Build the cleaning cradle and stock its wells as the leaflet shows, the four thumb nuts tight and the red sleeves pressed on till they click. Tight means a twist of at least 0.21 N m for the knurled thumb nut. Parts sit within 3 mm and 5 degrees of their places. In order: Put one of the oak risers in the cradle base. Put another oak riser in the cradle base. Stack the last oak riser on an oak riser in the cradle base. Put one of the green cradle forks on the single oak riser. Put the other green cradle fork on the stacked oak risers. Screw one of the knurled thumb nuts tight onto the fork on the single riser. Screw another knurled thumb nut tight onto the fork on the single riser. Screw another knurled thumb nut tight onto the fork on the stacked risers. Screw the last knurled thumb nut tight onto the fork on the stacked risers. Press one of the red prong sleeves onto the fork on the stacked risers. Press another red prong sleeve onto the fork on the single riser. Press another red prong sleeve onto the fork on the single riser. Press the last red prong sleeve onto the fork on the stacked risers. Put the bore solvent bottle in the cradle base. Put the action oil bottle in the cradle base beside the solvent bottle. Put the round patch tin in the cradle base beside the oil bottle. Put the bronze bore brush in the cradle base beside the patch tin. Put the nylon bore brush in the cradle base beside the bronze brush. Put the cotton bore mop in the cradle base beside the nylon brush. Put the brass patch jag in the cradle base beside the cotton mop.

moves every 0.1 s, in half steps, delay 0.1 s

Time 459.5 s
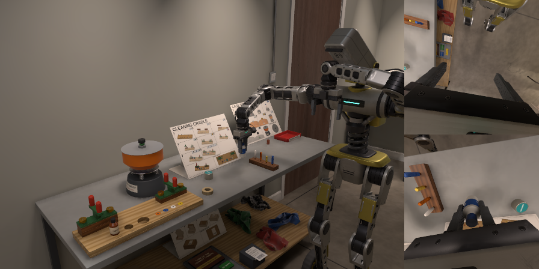C518 R547658658501600500436500423033e584592716 L635598603500600500567500426110e676553543

R461450425500478500500
R467458434500480500500
R472466445500484500500
R478472457498488502500
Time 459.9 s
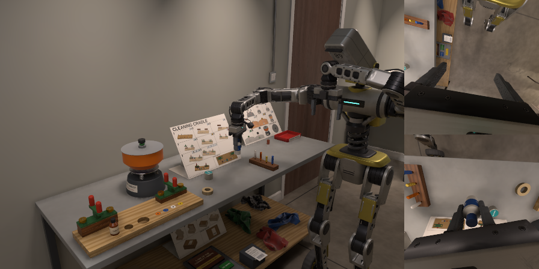C518 R539648642500600500450500414033e577593702 L635598603500600500567500426110e676553543

R484480470498490502500
R489486481500494500500
R495494491
hold
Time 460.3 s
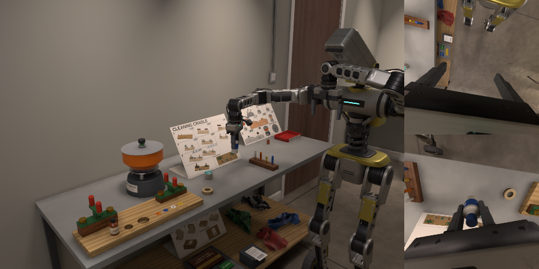C518 R536644637500600500455500411033e576593697 L635598603500600500567500426110e676553543

hold
hold
B501500500
B507500500
B515500500
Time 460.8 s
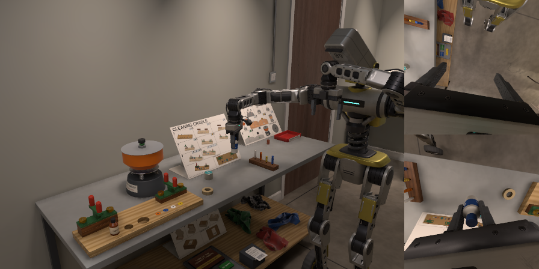C518 R536644636500600500455500411033e575593696 L635598602500600500567500426110e675553543

B522500500
B529500500
B537500499
B544500499
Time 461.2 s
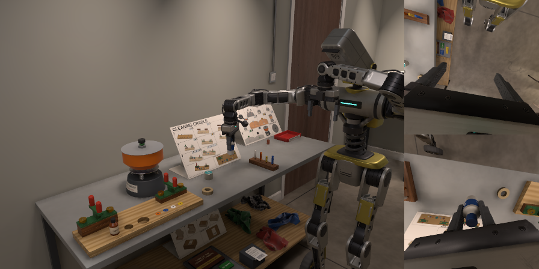C518 R528644629500600500455500411033e565593688 L627598595500600500567500426110e666553534

B549500499
B554500500
B558500500
B562500499
